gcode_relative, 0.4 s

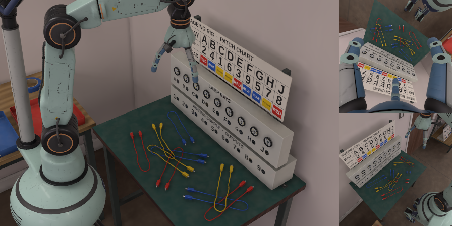R 368 -150 1350, 0 0 -100, 0 100 0, 142, tips 0 -82 147, 71 41 147, -71 41 147. Base. Camera -326 -1078 2090, 45 64 -63, 82 -58 0

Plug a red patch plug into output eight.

M100 (base) 6.0 -9.2 -0.8
